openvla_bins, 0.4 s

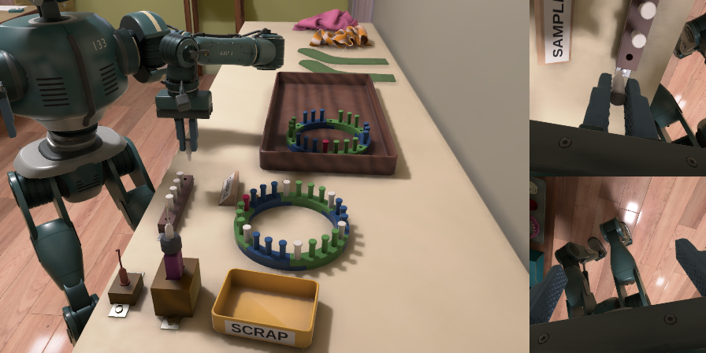R -501 -69 751, 1 86 52, -91 22 -35, 110. L -170 -70 977, 0 86 51, -100 -3 6, 14. Base. Camera 554, 0 -86 -52

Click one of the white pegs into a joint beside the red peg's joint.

128 128 128 128 128 128 255 197 108 143 128 151 142 1 128 128 128
